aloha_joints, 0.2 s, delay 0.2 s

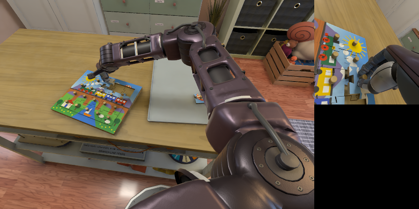R joints 86 35 -105 84 52 -48 66, 623 -127 52, 3 3 -100, 100 4 3, 5, tips 12 30 104, 20 46 106, 5 48 105, -9 35 51, -18 33 46. Torso joints 624. Base. Head -34 55. Camera 111 -43 534, 47 -32 -82, -57 -82 0
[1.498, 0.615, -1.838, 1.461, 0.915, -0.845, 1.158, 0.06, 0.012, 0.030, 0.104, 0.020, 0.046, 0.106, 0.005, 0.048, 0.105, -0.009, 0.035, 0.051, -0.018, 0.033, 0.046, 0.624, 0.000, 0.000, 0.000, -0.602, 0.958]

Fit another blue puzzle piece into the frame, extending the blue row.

[1.467, 0.608, -1.838, 1.443, 0.885, -0.826, 1.172, 0.00, 0.013, 0.035, 0.103, 0.019, 0.042, 0.105, 0.005, 0.046, 0.104, -0.009, 0.035, 0.051, -0.018, 0.033, 0.046, 0.624, 0.000, 0.000, 0.000, -0.601, 0.958]
